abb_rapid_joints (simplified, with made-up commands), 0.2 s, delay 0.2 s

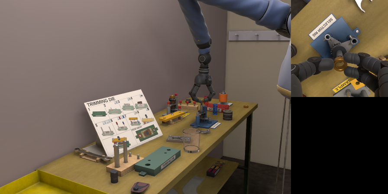R joints 113 1 127 132 49 -7 133, 447 -537 136, 5 0 -100, 97 24 5, 17, tips 0 -21 157, 15 17 160, -15 20 160. Torso joints 874. Base. Camera 791 1245 573, 0 -98 -22, -100 1 -3
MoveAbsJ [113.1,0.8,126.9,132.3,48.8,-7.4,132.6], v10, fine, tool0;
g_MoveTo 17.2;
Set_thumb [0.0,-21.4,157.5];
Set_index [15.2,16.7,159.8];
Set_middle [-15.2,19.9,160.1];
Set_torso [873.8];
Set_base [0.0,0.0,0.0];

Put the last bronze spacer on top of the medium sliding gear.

MoveAbsJ [112.0,1.0,127.8,133.2,48.5,-12.3,132.0], v30, fine, tool0;
g_MoveTo 2.3;
Set_thumb [0.0,-15.2,155.0];
Set_index [15.2,10.8,156.1];
Set_middle [-15.2,13.0,157.1];
